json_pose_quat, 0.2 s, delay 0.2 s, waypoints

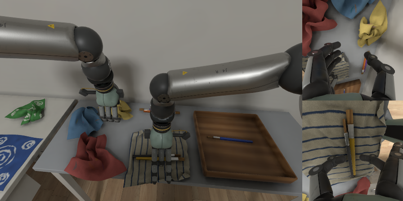R 428 -2 22, -16 -2 -99, -98 -8 16, 31, tips 0 -25 129, 23 98 134, 0 23 130, -23 103 129. L 552 191 132, 26 1 -97, 97 -2 26, 60, tips 0 40 145, 23 -38 147, 0 -38 147, -23 -38 147. Base. Camera 139 8 552, 75 7 -66, 9 -100 0
{"right": {"position": [0.428, -0.002, 0.022], "rotation": [0.060, 0.732, -0.677, -0.052], "gripper": 0.031, "thumb": [0.000, -0.025, 0.129], "index": [0.023, 0.098, 0.134], "middle": [0.000, 0.023, 0.130], "ring": [-0.023, 0.103, 0.129]}, "left": {"position": [0.552, 0.191, 0.132], "rotation": [0.090, 0.707, 0.695, 0.096], "gripper": 0.060, "thumb": [0.000, 0.040, 0.145], "index": [0.023, -0.038, 0.147], "middle": [0.000, -0.038, 0.147], "ring": [-0.023, -0.038, 0.147]}, "base": [0.000, 0.000, 0.000]}

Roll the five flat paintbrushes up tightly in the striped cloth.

{"right": {"position": [0.427, -0.002, 0.037], "rotation": [0.059, 0.731, -0.678, -0.052], "gripper": 0.030, "index": [0.023, 0.102, 0.130], "middle": [0.000, 0.023, 0.131], "ring": [-0.023, 0.102, 0.129]}, "left": {"position": [0.552, 0.191, 0.133], "rotation": [0.090, 0.707, 0.695, 0.095], "index": [0.023, -0.037, 0.147]}}
